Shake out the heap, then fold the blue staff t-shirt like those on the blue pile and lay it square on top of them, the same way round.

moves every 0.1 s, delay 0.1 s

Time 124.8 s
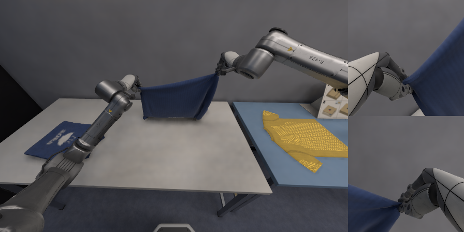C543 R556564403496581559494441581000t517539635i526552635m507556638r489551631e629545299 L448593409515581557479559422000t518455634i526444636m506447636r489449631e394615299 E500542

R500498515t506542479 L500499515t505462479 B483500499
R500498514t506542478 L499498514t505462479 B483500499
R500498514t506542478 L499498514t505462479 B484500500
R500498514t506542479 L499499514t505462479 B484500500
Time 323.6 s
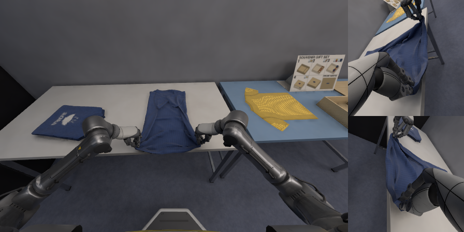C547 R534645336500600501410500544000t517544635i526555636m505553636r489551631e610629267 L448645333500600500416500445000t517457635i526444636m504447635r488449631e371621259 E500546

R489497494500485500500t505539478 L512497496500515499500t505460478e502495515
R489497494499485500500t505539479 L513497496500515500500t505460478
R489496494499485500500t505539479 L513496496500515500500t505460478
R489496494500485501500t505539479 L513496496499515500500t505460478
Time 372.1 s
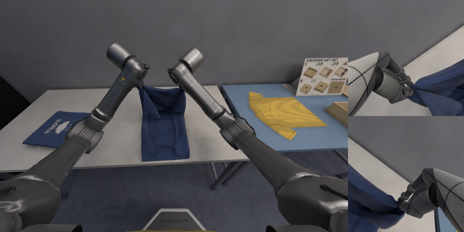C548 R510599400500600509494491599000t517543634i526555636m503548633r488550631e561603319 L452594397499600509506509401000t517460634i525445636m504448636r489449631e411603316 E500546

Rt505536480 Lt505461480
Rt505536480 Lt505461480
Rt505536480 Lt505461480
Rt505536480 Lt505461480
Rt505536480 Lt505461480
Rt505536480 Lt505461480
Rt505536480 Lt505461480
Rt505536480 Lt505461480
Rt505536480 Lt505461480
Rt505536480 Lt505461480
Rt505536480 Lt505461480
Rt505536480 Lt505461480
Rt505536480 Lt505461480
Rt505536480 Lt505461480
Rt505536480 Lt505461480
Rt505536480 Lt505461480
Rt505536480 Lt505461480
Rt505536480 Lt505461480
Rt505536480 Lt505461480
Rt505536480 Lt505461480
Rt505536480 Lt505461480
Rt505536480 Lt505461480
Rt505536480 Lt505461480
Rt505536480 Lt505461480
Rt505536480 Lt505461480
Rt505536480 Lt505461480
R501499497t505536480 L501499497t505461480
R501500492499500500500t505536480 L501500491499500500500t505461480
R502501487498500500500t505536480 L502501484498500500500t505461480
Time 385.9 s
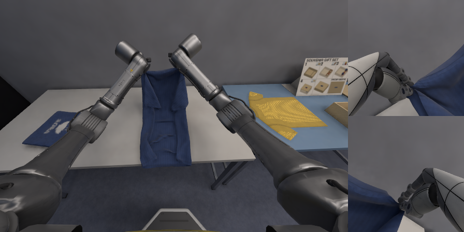C548 R510584432498594533494467594000t517544634i526555636m503548633r488550631e556586326 L451589429498594533505533406000t517459634i525446636m507447637r489449631e416594321 E500546

Rt505536480 Lt505460479
R501499499t505536480 Lt505460479
Rt505536480 Lt505460479
Rt505536480 Lt505460479
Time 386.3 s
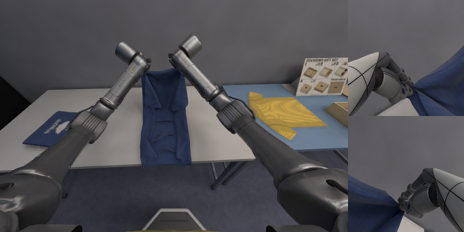C548 R510584433498594534494466594000t517544634i526555636m503548633r488550631e556587327 L451589429498594534505534406000t517459634i525446636m507447637r489449631e416594322 E500546

Rt505536480 Lt505460479
Rt505536480 Lt505460479
Rt505536480 Lt505460479
Rt505536480 Lt505460479
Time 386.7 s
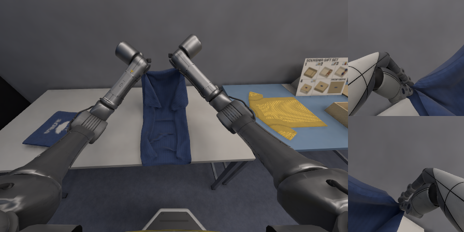C548 R510584433498594534494466594000t517544634i526556636m503548633r488550631e556587326 L451589429498594534505534406000t517459634i525446636m507447637r489449631e416594321 E500546

Rt505536480 Lt505460479
Rt505536480 Lt505460479
Rt505536480 Lt505460479
Rt505536480 Lt505460479
Rt505536480 Lt505460479
Rt505536480 Lt505460479
Rt505536480 Lt505460479
Rt505536480 Lt505460479
Rt505536480 Lt505460479
Rt505536480 Lt505460479
Rt505536480 Lt505460479
Rt505536480 Lt505460479
Rt505536480 Lt505460479
Rt505536480 Lt505460479
Rt505536480 Lt505460479
Rt505536480 Lt505460479
Rt505536480 Lt505460479
Rt505536480 Lt505460479
Rt505536481 Lt505460479
Rt505536480 Lt505460479
Rt505536480 Lt505460479
Rt505536480 Lt505460479
Rt505536481 Lt505460479
R500499503502500500500t505536481 L500499503502500501500t505460479
R499500510504500500500t505536480 L499500510504499501500t505460479
R499502514505500501500t505535480 L499501515505499500500t505460479
R500502516505501501500t505535480 L499502516505500500500t505460479
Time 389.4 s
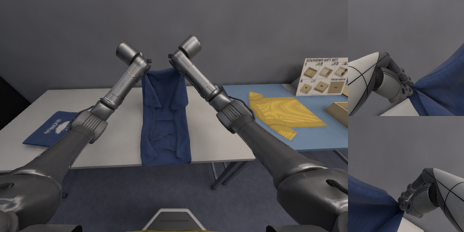C548 R509584435498593536494464593000t518544634i526556636m503548633r488550631e555586327 L450589432497593536505536407000t517459634i525446636m507447637r489449631e416594322 E500546

R500502516505501500500t505536481 L499502515505500500500t505460480
R499501515505500500500t505535481 L499501515506500501500t505460480
R499501515506500500500t505535481 L499501515506500501500t505460480e504495503
R500501515506500501500t505536481 L499502515506500500500t505461480
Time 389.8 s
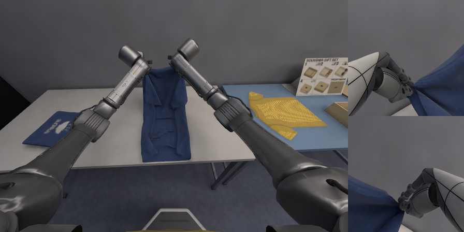C548 R509585442498591542495458591000t518544634i526556636m503548633r488550631e553584327 L450590439497590542505543410000t517459634i525445636m507447637r489449631e418594322 E500546

R500501510505500501500t505536481 L499501511t505461479
R500500504t505536481 L500500504502500500500t505461479
R501499499501500500500t505536480 Lt505461479
Rt505536480 Lt505461480
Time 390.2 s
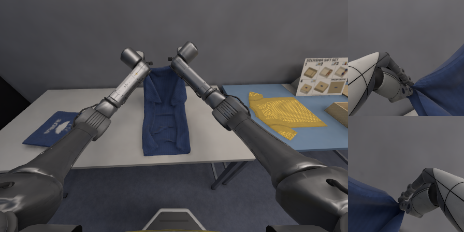C548 R509586448497588547495452588000t518544634i526556636m503548634r488550631e551583327 L450591444497588547505547412000t517459634i526445636m507446637r489449631e419592323 E500546

Rt505536480 Lt505461480
Rt505536480 Lt505461480
Rt505536480 L501499499t505461480
Rt505536480 Lt505461480
Rt505536480 Lt505461480
Rt505536480 Lt505461480
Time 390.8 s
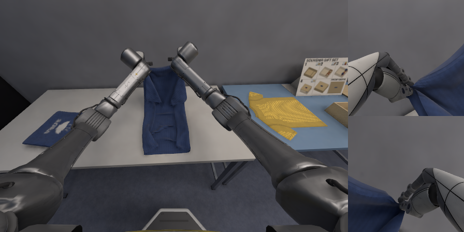C548 R509586448497588548495452588000t518544634i526556636m503548633r489550631e551583327 L450591444497588547505547412000t517459634i526445636m507446637r489449631e419593323 E500546

Rt505536480 Lt505461480
R501497493499500500500t505536480 L501497493499500500500t505461480
R502495481496500500500t505536480 L502495481497500500500t505461480
R503493470494500500500t505536480 L504492470495500499500t505461480
R504491465494500499500t505536480e513508498 L504492465494500499500t505461480
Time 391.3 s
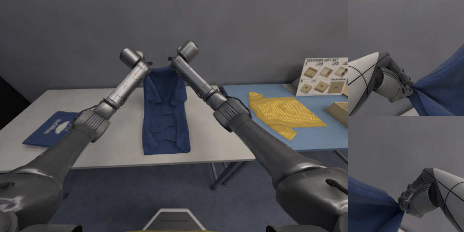C548 R509585443497589545496455589000t518544634i526556636m503548634r488550631e552585327 L450590439497589545505545411000t517459634i526445636m507446637r489449631e418594322 E500546

R504492464493500499500t505536480 L504491465493500499500t505461480
R504493465492499499500t505535480 L504493465492500500500t505461480
R503494466493499499500t505535480 L504493465492500500500t505461479
R504495465494500500500t505535481 L504495465494500500500t505461479
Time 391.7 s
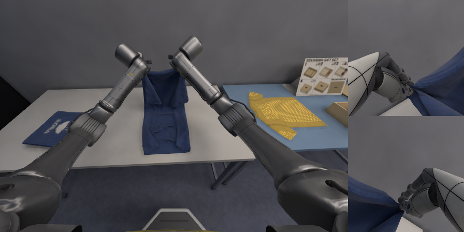C548 R510582428498593536494463593000t518544634i526556636m503548634r488550631e558589325 L451587425498593537506537407000t517459634i526445636m507446637r489449631e414597320 E500546

R504496463494500500500t504535481 L504497464495500500500t505461480e493506494
R503498463495500499500t504535481 L503498463495500500500t505461480
R503498463495500499500t504535481 L503498463495500500500t505461480
R503498463495500499500t504535481 L504499463495500499500t505461479
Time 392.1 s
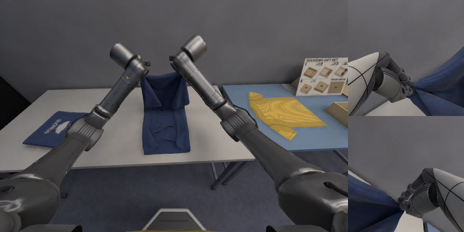C548 R511582413498595531494469595000t518544634i526556636m503548634r488550631e561595323 L452586410498595531506531405000t517459634i526445636m507446637r489449631e411600317 E500546

R503502464495500500500t504535481 L504503464495500500500t505461479
R502514466t504535481e507518490 L503513467t505461479
R502525468t504535481 L503522470t505461479
R503529469t504535481 L503527471t505461479
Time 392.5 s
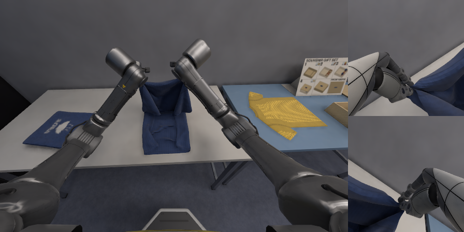C548 R512585399498596527494473596000t518544634i526556636m503548634r488550631e563601320 L453590396498596527506527404000t517459634i525445636m507446637r489449631e409606313 E500546

R502529469t504535481 L503527471t505461479
R502529469t504535481 L503527471t505461479
R502529468t504535481 L502527471t505461479e493520477
R502529468t504535481 L502527472t505461479
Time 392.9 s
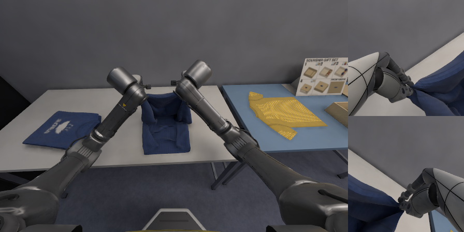C548 R513596388498596526495473596000t518544634i526556636m503548634r488550631e567614311 L454600386498596527506527404000t517459634i525445636m507446637r489449631e407616304 E500546

R502529469t504535481 L502526472t505461479
R502529469t504535481 L503526471t505461479
R503529470t504535481 L503526472t505461479
R502528471500500499500t504535481e511519474 L503525473500500500500t505461479
